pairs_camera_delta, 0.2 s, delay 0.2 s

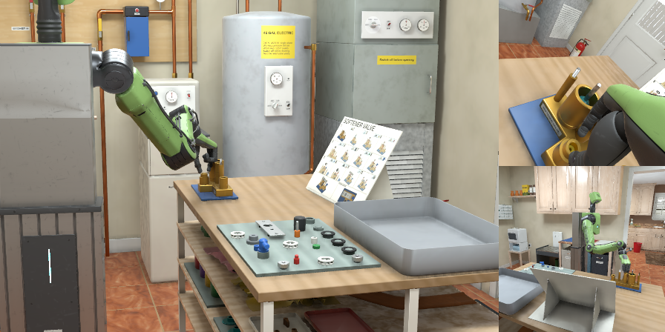R -160 9 2614, 1 98 19, 75 -14 64, 12, tips 14 28 124, 15 66 126, 7 43 74, -10 40 66. Base. Camera 1401, 0 -98 -18

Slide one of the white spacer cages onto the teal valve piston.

position x=-28 y=+0 z=-39 rotation rx=+0.2 ry=-2.6 rz=-1.7 grip=+22 thumb thumb_x=+1 thumb_y=-15 thumb_z=+0 index index_x=+0 index_y=+15 index_z=+0 middle middle_x=+0 middle_y=+0 middle_z=+0 ring ring_x=+0 ring_y=+0 ring_z=+0 | base forward=+0 left=+0 turn_left=+0.0
